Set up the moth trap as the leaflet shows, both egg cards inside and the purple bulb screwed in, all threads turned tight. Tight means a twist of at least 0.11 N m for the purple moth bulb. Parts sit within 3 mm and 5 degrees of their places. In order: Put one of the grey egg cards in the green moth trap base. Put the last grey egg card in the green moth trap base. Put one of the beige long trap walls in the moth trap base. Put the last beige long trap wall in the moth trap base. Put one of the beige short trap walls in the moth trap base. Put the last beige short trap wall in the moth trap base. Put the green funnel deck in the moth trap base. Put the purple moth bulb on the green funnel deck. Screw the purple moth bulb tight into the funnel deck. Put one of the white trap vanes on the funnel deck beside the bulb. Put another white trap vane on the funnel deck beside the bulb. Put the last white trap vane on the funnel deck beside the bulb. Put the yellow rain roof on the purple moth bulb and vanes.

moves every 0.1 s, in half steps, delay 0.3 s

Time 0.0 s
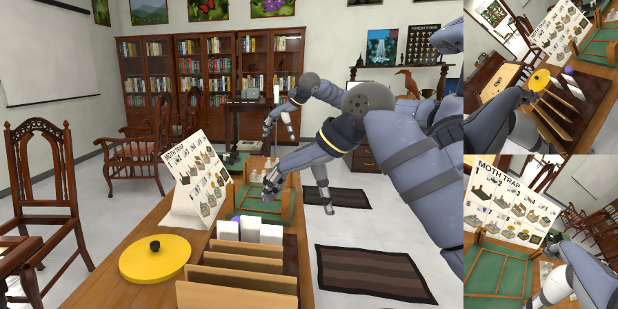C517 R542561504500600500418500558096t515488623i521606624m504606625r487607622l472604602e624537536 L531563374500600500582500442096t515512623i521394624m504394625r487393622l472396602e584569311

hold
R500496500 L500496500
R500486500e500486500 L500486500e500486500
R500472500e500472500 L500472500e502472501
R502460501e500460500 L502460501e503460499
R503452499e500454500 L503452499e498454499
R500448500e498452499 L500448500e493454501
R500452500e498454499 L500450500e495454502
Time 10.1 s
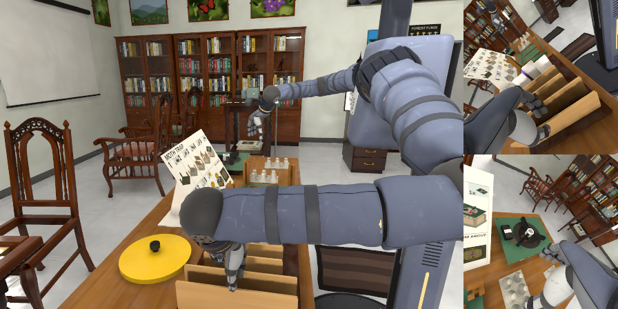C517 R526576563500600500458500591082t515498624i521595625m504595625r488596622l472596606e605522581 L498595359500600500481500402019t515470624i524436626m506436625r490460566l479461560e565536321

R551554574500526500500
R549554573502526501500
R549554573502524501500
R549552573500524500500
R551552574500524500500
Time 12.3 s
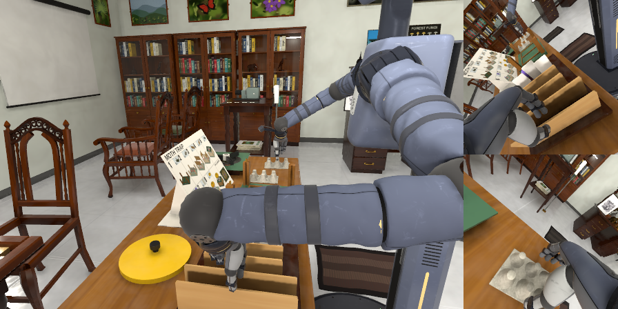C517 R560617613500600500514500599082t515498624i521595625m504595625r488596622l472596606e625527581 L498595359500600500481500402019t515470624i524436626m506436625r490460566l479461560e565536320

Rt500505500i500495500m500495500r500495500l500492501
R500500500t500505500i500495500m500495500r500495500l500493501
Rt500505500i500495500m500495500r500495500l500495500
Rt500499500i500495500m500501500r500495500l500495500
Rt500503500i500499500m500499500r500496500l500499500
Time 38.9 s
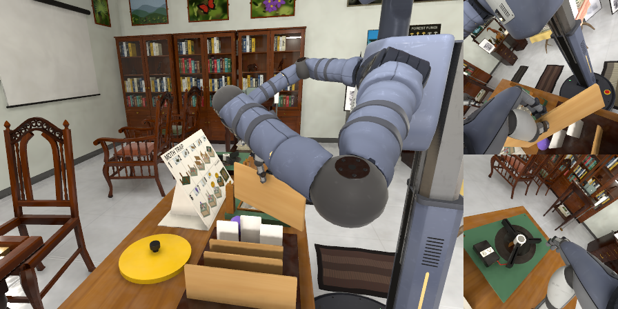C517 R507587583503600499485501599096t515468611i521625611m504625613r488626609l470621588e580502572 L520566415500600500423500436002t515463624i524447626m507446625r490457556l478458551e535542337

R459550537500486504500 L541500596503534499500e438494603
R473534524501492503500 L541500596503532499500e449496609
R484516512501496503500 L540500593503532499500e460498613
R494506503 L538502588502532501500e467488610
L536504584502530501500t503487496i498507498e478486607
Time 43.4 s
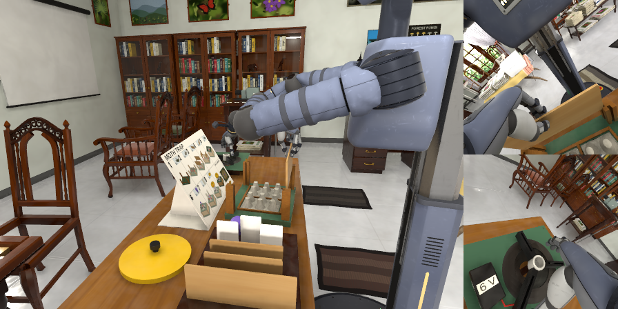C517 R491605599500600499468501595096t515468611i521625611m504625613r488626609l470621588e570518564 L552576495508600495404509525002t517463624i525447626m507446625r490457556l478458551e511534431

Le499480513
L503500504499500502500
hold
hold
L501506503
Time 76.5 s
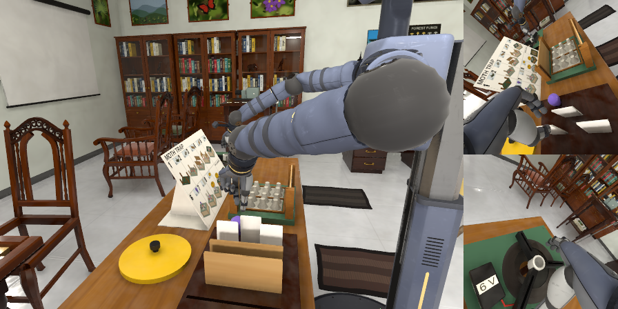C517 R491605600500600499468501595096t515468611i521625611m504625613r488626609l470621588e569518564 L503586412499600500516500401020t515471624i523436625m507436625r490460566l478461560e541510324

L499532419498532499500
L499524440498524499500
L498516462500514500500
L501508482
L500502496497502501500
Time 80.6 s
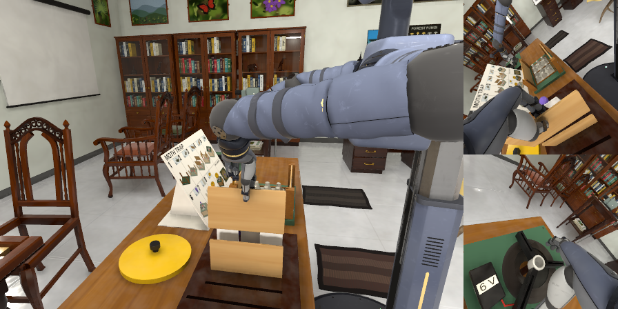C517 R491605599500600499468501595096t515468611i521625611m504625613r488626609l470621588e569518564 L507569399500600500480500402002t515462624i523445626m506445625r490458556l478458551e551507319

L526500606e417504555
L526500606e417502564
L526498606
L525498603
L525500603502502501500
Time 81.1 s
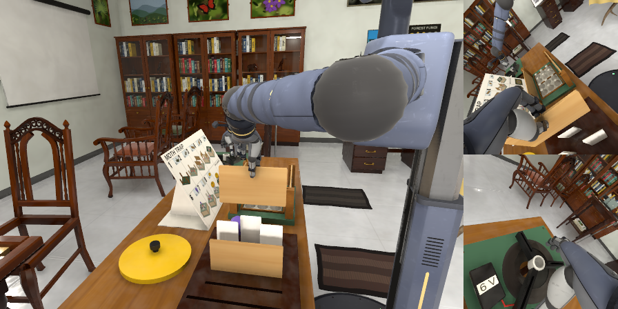C517 R491605599500600499468501595096t515468611i521625611m504625613r488626609l470621588e569517564 L512566426500600499479499402002t515462624i523445626m506445625r490458556l478458551e531509330

L525502603
L524508598
L522514588e456506592
L516516566t500489497m500505498r500499499e470502570
L511512543
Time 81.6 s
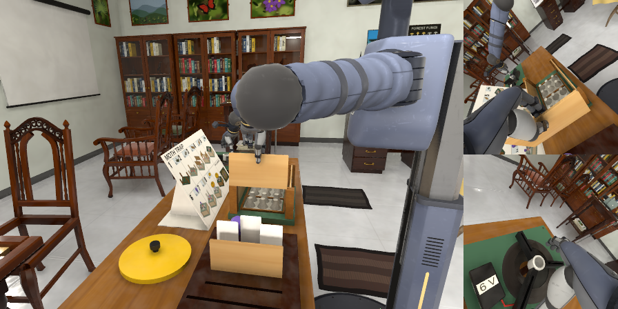C517 R491605600500600499468501595096t515468611i521625611m504625613r488626609l470621588e570518564 L519566455500600499478499403002t515462624i523445626m506445625r490458556l478458551e510510354

L505506519
hold
hold
hold
L501508498503502499500
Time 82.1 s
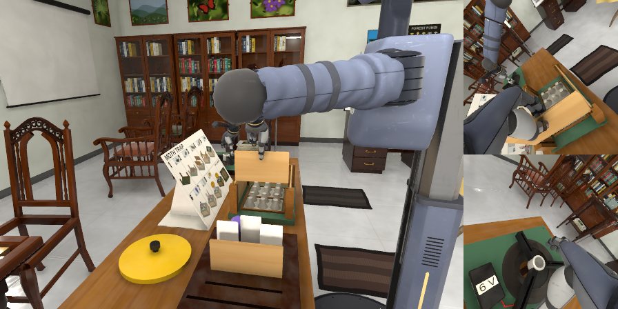C517 R491605600500600499468501595096t515468611i521625611m504625613r488626609l470621588e569518564 L523570471500600500478500402002t515462625i523445626m506445625r490457556l478458551e503512370

L501516498505502498500
L499520497507502499500
L499516497
L499510497
L501502498502500501500
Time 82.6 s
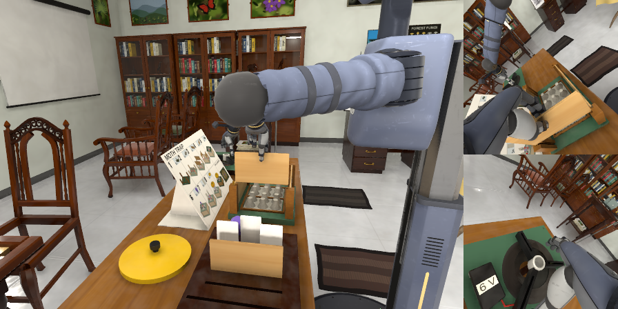C517 R491605600500600499468501595096t515468611i521625611m504625613r488626609l470621588e569518564 L523572471500600502477502403002t515462625i523445626m506445625r490457556l478458551e503513369

hold
hold
L502500501
L502504501
L501506503498500499500
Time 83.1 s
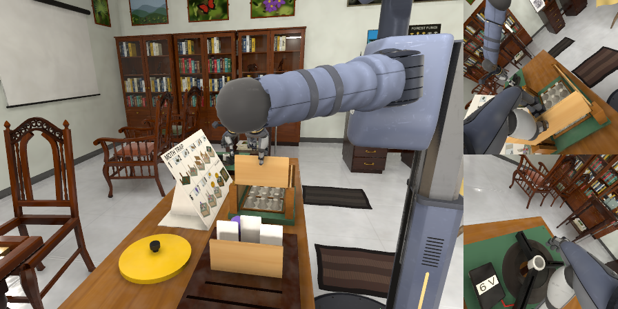C517 R491605600500600499468501595096t515468611i521625611m504625613r488626609l470621588e569518564 L523574471500600505476505403002t515462625i523445626m506445625r490457556l478458551e504515368

L499508502
L500508500
L501508498
L500508500
L500508500
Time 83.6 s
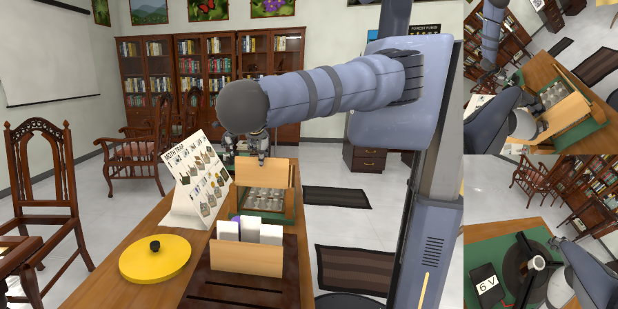C517 R491605600500600499468501595096t515468611i521625611m504625613r488626609l470621588e569518564 L523576471500600504476504403002t515462625i523445626m506445625r490457556l478458551e504516368

L500508500
L500508500
L500506500
hold
hold
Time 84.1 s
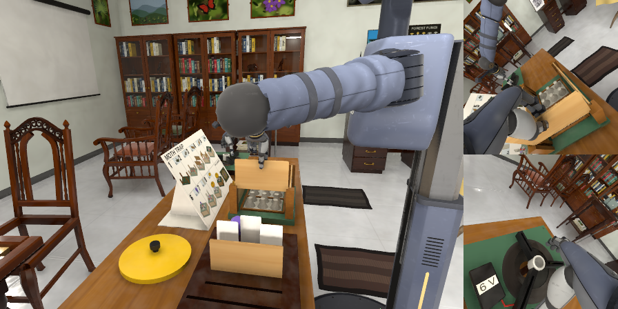C517 R491605600500600499468501595096t515468611i521625611m504625613r488626609l470621588e569518564 L523578471500600504476504403002t515462625i523445626m506445625r490457556l478458551e504517368

hold
L501506498
L501516498
L500526500500498500500
L502534501
L503544499
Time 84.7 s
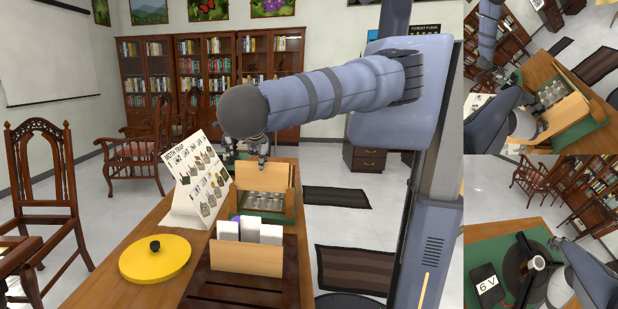C517 R491605600500600499468501595096t515468611i521625611m504625613r488626609l470621588e569518564 L523580471500600504476504403002t515462625i523445626m506445625r490457556l478458551e504518369

L501550498502500501500
L500554500
L500556500e502524508
L500550500
L500542500
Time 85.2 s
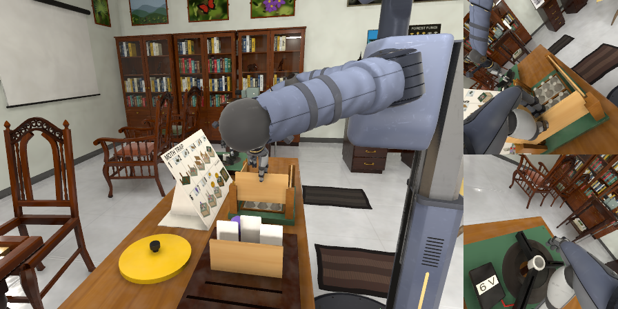C517 R491605600500600499468501595096t515468611i521625611m504625613r488626609l470621588e569518564 L523591471500600504477504403002t515462625i523445626m506445625r490457556l478458551e505524369

L500530500
L501518498
hold
L501504498
hold
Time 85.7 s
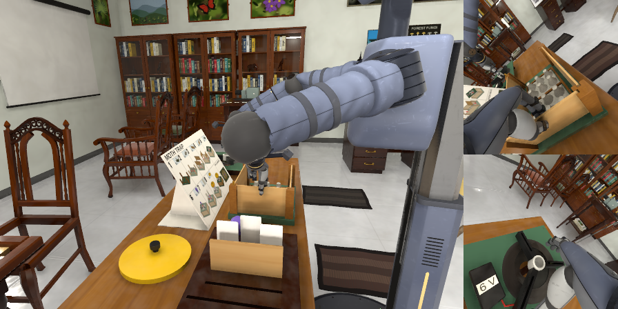C517 R491605600500600499468501595096t515468611i521625611m504625613r488626609l470621588e570518564 L523602471500600505477505403002t515462625i523445626m506445625r490457556l478458551e505530371

hold
Lt500495498i500503499m500503499
L501502498t500499500i500499500m500500501
Lt500501500i500498500m500498500
L501500498t500503500i500497500m500497500
L500484500t500504500i500496500m500496499
L499466497t500507500i500493500m500493500r500501502l500501501
L494454478m500494500r500502506l501503503
L490448456t501504500r500501504l500502505
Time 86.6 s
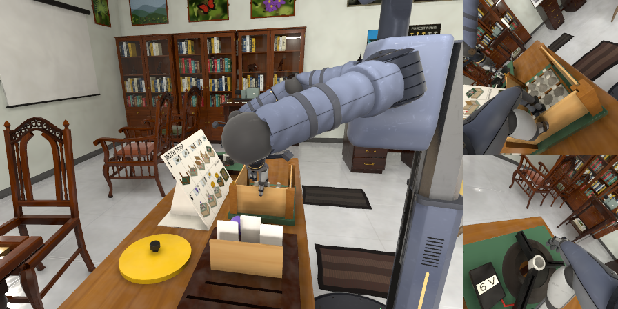C517 R491605600500600499468501595096t515468611i521625611m504625613r488626609l470621588e570518564 L523603471500600505477504403006t514464625i523443626m506443626r490457556l478458551e506530371

L482454429498498499500t501501500r500503504
L478464408r500501505l500500502
L477472401498500499500l501500502e546458409
L476480398496500500500r500499503
L474490399r500500502l500500502
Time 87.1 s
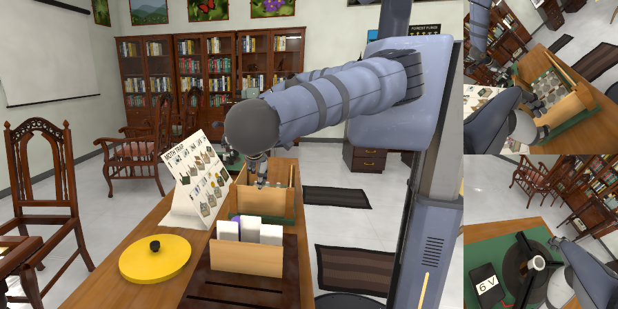C517 R491605600500600499468501595096t515468611i521625611m504625613r488626609l470621588e570518564 L521591462500600504478504403019t515470625i523436626m506436626r490459561l478461555e508522360

L475498397496498498500l500500502
L475502397
L475506397l500500501
L475518400497500501500
L476530402496498500500
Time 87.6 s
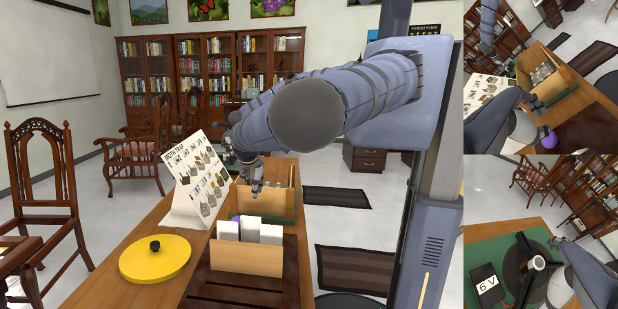C517 R491605600500600499468501595096t515468611i521625611m504625613r488626609l470621588e570518564 L514587434500600502479502402019t515470625i523436626m506436626r490460566l479461558e524514336

L477536410
L477536417
L483528436497500501500
L491518458
L496510482
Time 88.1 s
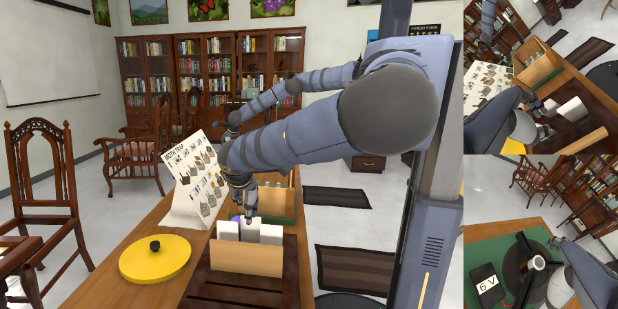C517 R491605600500600499468501595096t515468611i521625611m504625613r488626609l470621588e570518564 L508592407500600501480501402019t515470625i523436626m506436626r490460566l478461559e541512324

hold
hold
hold
L499510502
L499522502
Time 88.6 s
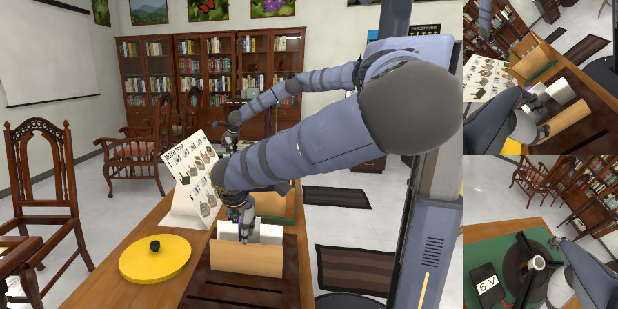C517 R491605600500600499468501595096t515468611i521625611m504625613r488626609l470621588e570518564 L506597397500600500480500402019t515470625i523436626m506436626r490460566l478461559e544511322

L499534502
L499538502t500495500i500505500m500505500
L500530500t500494500m500506500
L500520500t500494500i500506500m500506500
L500508500500498500500t500494500i500506500m500506500
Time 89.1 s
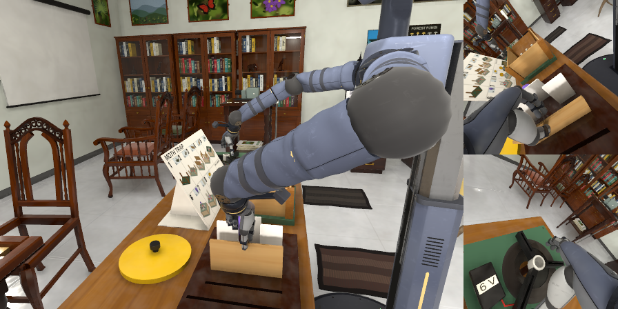C517 R491605600500600499468501595096t515468611i521625611m504625613r488626609l470621588e570518564 L505602397500600500480500402019t515470625i523436626m506436626r490460566l478461559e542512324

L501502498t500494500i500506500m500506500
Lt500494500i500506500m500506500
L500500500t500496498i500502499m500502498
Lt501491496i499503498m499503497r500499498l501500499
Lt501486494i499505497m499505496r500500497l501500497
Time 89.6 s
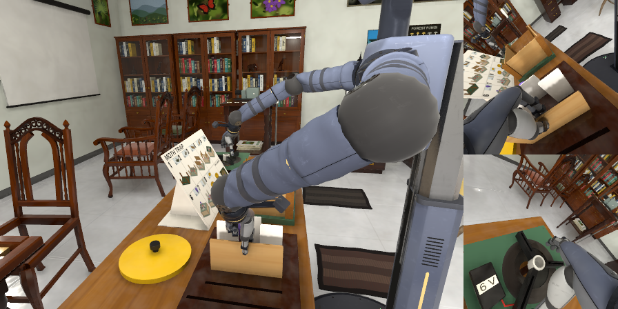C517 R491605600500600499468501595096t515468611i521625611m504625613r488626609l470621588e570518564 L505606397500600500481500402003t515463625i524445626m507445626r490460566l478461559e540514325

hold
Lt501488496r500500497l501500497
Lr500500497
Ll500500498
L500498500r499500497l500500498
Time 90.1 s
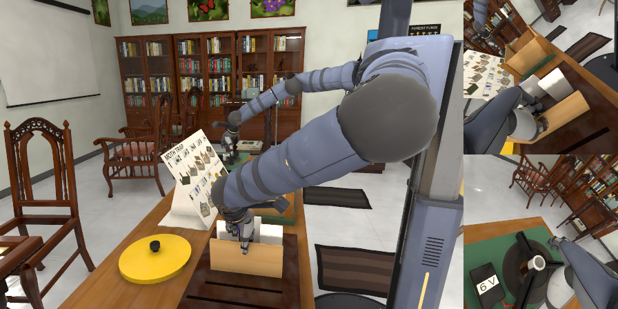C517 R491605599500600499468501595096t515468611i521625611m504625613r488626609l470621588e570518564 L505606397500600500481500402002t515461624i524445625m506445625r491460563l479461556e540514325

L500488500
L500472500r500499497l500499498
L504452502
L507432508
L516418520t502488496i498506498r500499499l500499499
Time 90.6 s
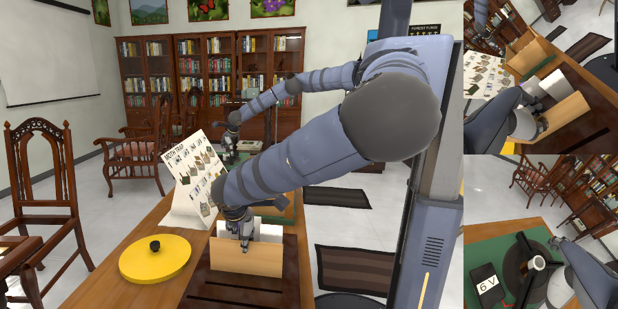C517 R491605600500600499468501595096t515468611i521625611m504625613r488626609l470621588e570518564 L505604397500600500481500402002t515461624i524445625m506445625r490460559l479461553e540514325

L529410534
L533408543
L534412546m500505498r499499499l500499499
L536424554501502498500
L539438562
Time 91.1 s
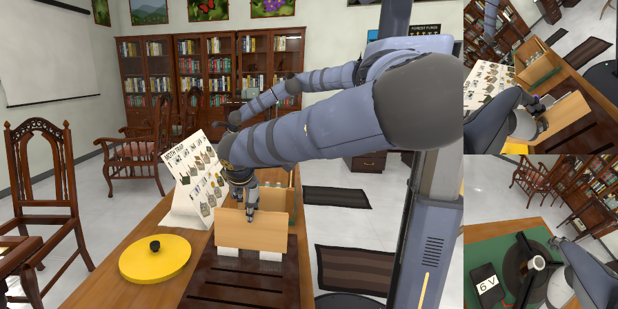C517 R491605599500600499468501595096t515468611i521625611m504625613r488626609l470621588e570518564 L510584403500600500481500402002t515461624i523445626m506445625r490459557l478459551e547509321

L540458572
L541474582e439502532
L543486592e421498548
L544494598500502500500
L546500599
